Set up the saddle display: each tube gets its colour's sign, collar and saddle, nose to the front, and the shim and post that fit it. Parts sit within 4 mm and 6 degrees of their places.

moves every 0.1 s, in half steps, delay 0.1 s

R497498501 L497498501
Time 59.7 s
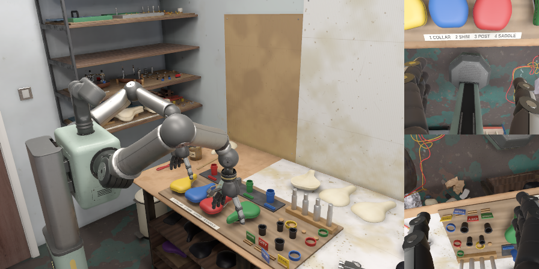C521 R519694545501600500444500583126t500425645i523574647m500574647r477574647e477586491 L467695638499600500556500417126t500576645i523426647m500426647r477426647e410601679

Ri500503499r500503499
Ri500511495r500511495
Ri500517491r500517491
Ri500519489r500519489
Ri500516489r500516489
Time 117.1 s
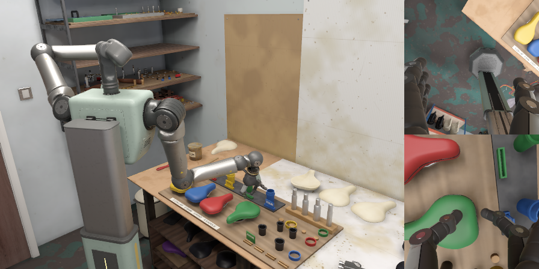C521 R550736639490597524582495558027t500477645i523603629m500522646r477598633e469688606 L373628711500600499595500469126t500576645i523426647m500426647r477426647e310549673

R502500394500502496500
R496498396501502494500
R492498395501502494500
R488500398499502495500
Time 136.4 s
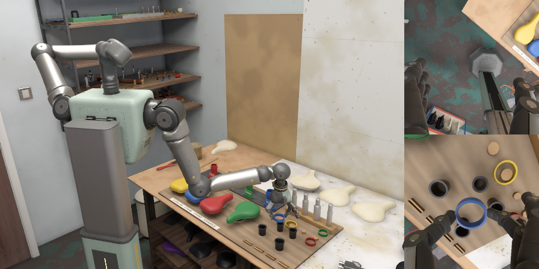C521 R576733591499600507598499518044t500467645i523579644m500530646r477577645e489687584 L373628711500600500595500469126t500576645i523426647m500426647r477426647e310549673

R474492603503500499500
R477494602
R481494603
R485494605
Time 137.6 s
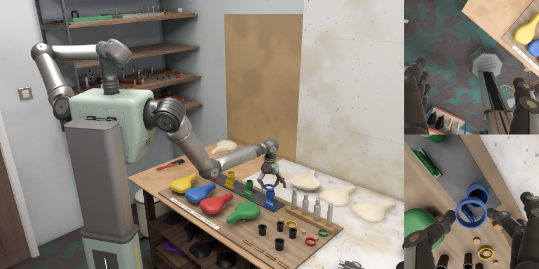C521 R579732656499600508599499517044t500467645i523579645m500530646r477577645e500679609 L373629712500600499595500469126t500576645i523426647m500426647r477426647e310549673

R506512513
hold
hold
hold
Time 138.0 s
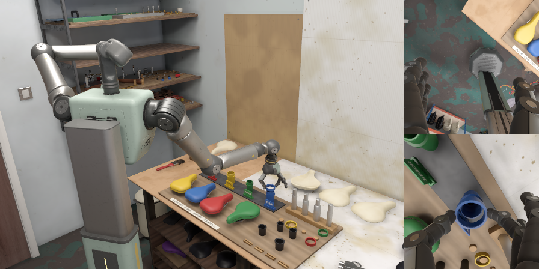C521 R581735659499600508599499517044t500467645i523579645m500530646r477577645e502676613 L373628711500600500595500469126t500576645i523426647m500426647r477426647e310549673

hold
R499502497
R499506497
R499506497
R499508497
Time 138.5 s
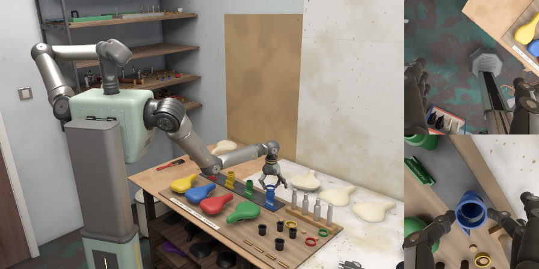C521 R581735659500600508599499517044t500467645i523579645m500530646r477577645e501676613 L373629711500600499595500469126t500576645i523426647m500426647r477426647e310549673

R499508497
R498508499
R498510499
R498510499
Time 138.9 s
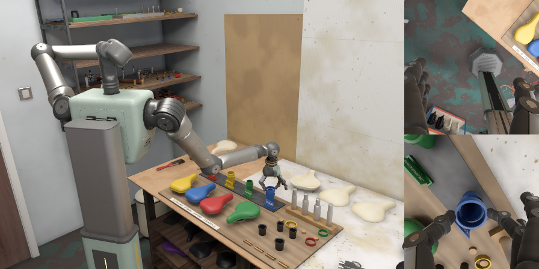C521 R581738659500600508598499517044t500467645i523579645m500530646r477577645e501676613 L373628711500600500595500469126t500576645i523426647m500426647r477426647e310549673

R499508497
R499508497
R498508499
R498504499
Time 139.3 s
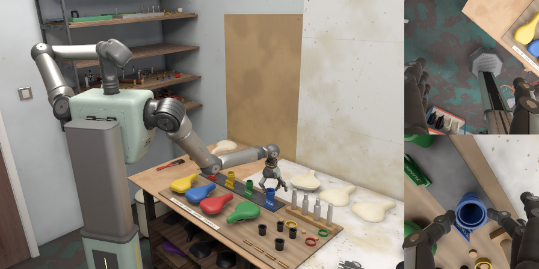C521 R581740659500600508598499517044t500467645i523579645m500530646r477577645e501676613 L373628711500600499595500469126t500576645i523426647m500426647r477426647e310549673

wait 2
Rt500511498i500499500m500483496
Rt500504499m500493499
Rt500499500i500501500m500501500
Ri500501500
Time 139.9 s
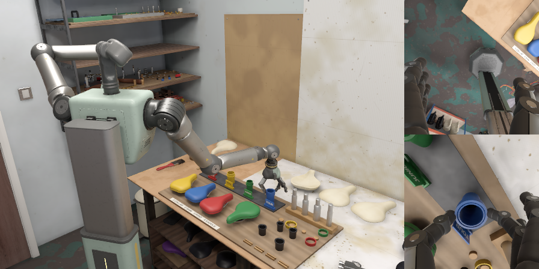C521 R581741659500600508598499517045t500467645i523578645m500530647r477577645e501676614 L373628711500600500595500469126t500576645i523426647m500426647r477426647e310549673

Rt500499500
Rt500499500m500500499
Rt500497500i500501499m500502500r500502499
Rt500493500i500508496m500507500r500508496
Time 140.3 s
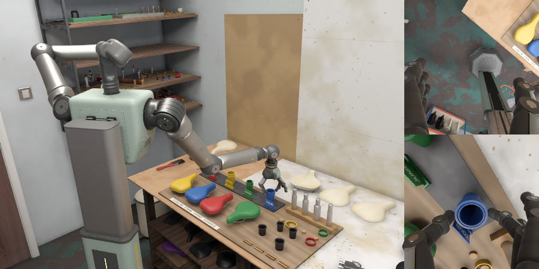C521 R581741659500600508598499517049t500465645i523579645m500532646r477578645e501676614 L373628711500600499595500469126t500576645i523426647m500426647r477426647e310549673

Rt500491500i500515491m500510500r500516491
Rt500491500i500516490m500510500r500515492
Ri500514490r500515490
Ri500510493
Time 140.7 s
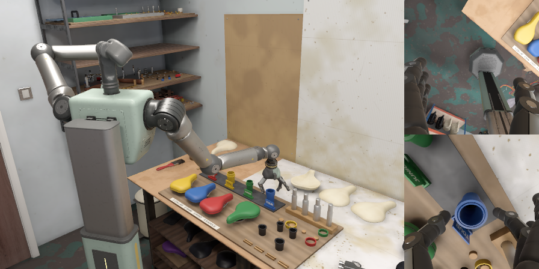C521 R581741659500600508598499517067t500457645i523594636m500542646r477593636e501676614 L373628711500600499595500469126t500576645i523426647m500426647r477426647e310549673

Rr500507494
Ri500503497
hold
Ri500501499
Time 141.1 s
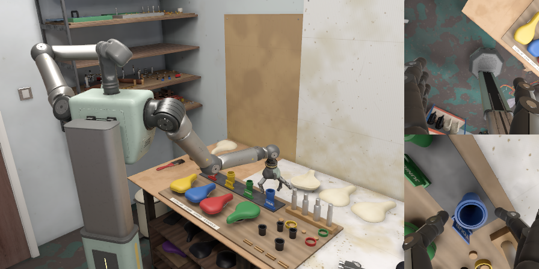C521 R581741659500600508598499517071t500455645i523601631m500544646r477601630e501676614 L373628711500600499595500469126t500576645i523426647m500426647r477426647e310549673

Ri500502498
R497498498
R497496498i500504496r500501500
R498492499i500504496
R498486499
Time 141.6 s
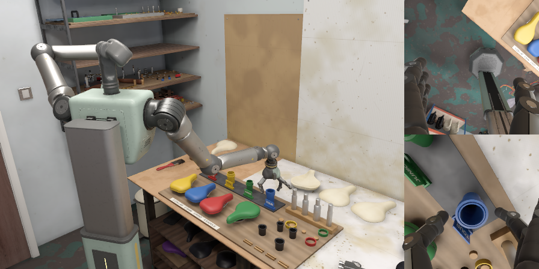C521 R580741659500600508598499517071t500455645i523599632m500544646r477603629e501676614 L373628711500600499595500469126t500576645i523426647m500426647r477426647e310549673

R499472497
R500458496502502501500
R503432490503506502500
R506410478504510500500
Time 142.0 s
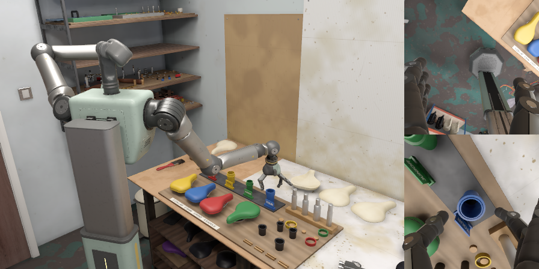C521 R581734658499600509599499516071t500455645i523599632m500544646r477603629e501677613 L373629711500600499595500469126t500576645i523426647m500426647r477426647e310549673

R511410453506512501500
R518428430506512501500
R527448411506512501500
R529470399506512501500
